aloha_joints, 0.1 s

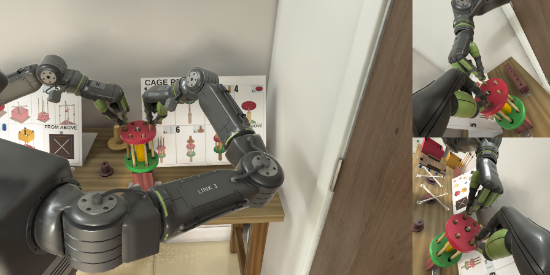R joints 77 38 -66 90 111 -61 -38, 505 -43 254, 4 29 -96, 13 95 29, 0, tips 14 37 123, 18 48 125, 6 44 68, -10 42 61, -21 40 55. L joints 68 42 -58 113 79 -57 1, 470 34 252, 14 -26 -95, -43 85 -30, 0, tips 15 -43 124, 17 -55 126, 6 -44 68, -9 -41 61, -21 -40 55. Torso joints 370. Base. Camera -232 -503 836, 74 30 -60, 38 -93 1
[1.184, 0.735, -1.011, 1.965, 1.386, -0.995, 0.020, 0.00, 0.015, -0.043, 0.124, 0.017, -0.055, 0.126, 0.006, -0.044, 0.068, -0.009, -0.041, 0.061, -0.021, -0.040, 0.055, 1.342, 0.662, -1.156, 1.574, 1.929, -1.058, -0.663, 0.00, 0.014, 0.037, 0.123, 0.018, 0.048, 0.125, 0.006, 0.044, 0.068, -0.010, 0.042, 0.061, -0.021, 0.040, 0.055, 0.370, 0.000, 0.000, 0.000]

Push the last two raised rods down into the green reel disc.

[1.179, 0.734, -1.016, 1.962, 1.382, -0.995, 0.017, 0.00, 0.016, -0.046, 0.123, 0.017, -0.051, 0.125, 0.006, -0.044, 0.068, -0.010, -0.041, 0.061, -0.021, -0.039, 0.055, 1.338, 0.661, -1.158, 1.573, 1.926, -1.057, -0.665, 0.00, 0.014, 0.041, 0.122, 0.018, 0.050, 0.125, 0.006, 0.044, 0.068, -0.010, 0.042, 0.060, -0.021, 0.040, 0.056, 0.370, 0.000, 0.000, 0.000]
